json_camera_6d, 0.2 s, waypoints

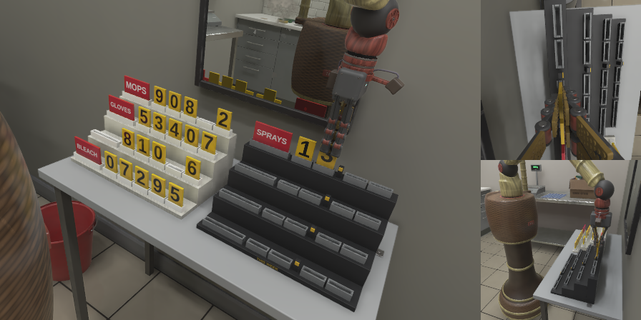R 209 -32 745, -14 86 50, -51 37 -78, 5. Base. Camera 1272, 13 -86 -49
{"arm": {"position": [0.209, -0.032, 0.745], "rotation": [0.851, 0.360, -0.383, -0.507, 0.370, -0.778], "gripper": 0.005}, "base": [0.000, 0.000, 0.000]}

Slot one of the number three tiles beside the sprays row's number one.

{"arm": {"position": [0.209, -0.026, 0.748], "rotation": [0.851, 0.359, -0.384, -0.508, 0.371, -0.777], "gripper": 0.000}, "base": [0.000, 0.000, 0.000]}
